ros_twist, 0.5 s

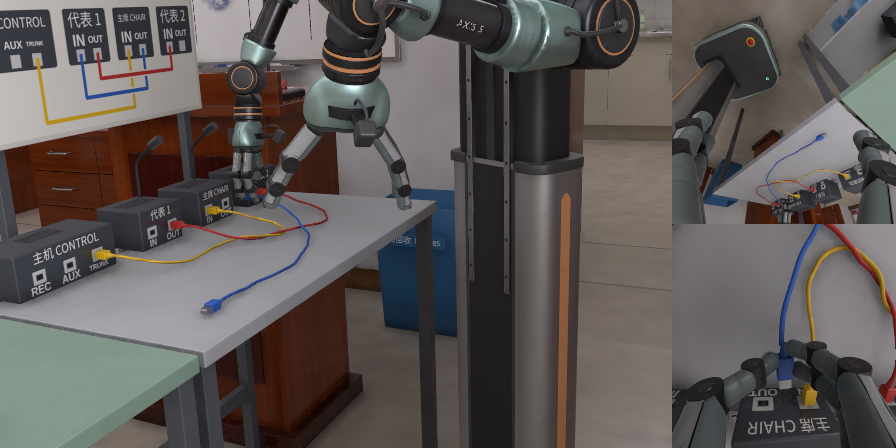R 78 -578 846, 10 9 -99, 78 62 13, 7, tips 0 -13 143, 12 9 146, -12 13 146. L 315 156 999, -7 -36 -93, 93 -36 7, 126, tips 0 75 145, 12 -74 147, -12 -74 147. Base. Camera 765 881 1194, -50 -82 -26, -84 53 -6

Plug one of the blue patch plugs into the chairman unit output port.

right_twist: {linear: {x: -0.001, y: -0.059, z: -0.045}, angular: {x: 0.01, y: -0.01, z: -0.17}}
right_gripper: {position: 0.000}
right_thumb: {thumb_x: 0.000, thumb_y: 0.000, thumb_z: 0.000}
right_index: {index_x: 0.000, index_y: 0.000, index_z: 0.000}
right_middle: {middle_x: 0.000, middle_y: 0.000, middle_z: 0.000}
left_twist: {linear: {x: 0.000, y: 0.000, z: 0.000}, angular: {x: 0.00, y: 0.00, z: 0.00}}
left_gripper: {position: 0.126}
left_thumb: {thumb_x: 0.000, thumb_y: 0.000, thumb_z: 0.000}
left_index: {index_x: 0.000, index_y: 0.000, index_z: 0.000}
left_middle: {middle_x: 0.000, middle_y: 0.000, middle_z: 0.000}
cmd_vel: {linear: {x: 0.000, y: 0.000}, angular: {z: 0.000}}
